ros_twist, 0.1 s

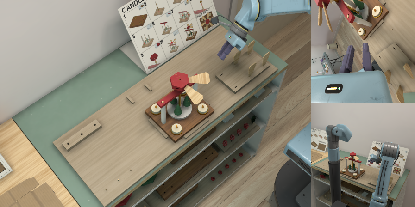R 522 254 204, 2 76 -65, 74 -45 -51, 22. Base. Camera -96 1037 1400, 43 -33 -84, -66 -75 -5

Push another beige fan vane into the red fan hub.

twist: {linear: {x: 0.017, y: -0.116, z: -0.056}, angular: {x: -0.95, y: -0.26, z: 0.68}}
gripper: {position: 0.022}
cmd_vel: {linear: {x: 0.000, y: 0.000}, angular: {z: 0.00}}
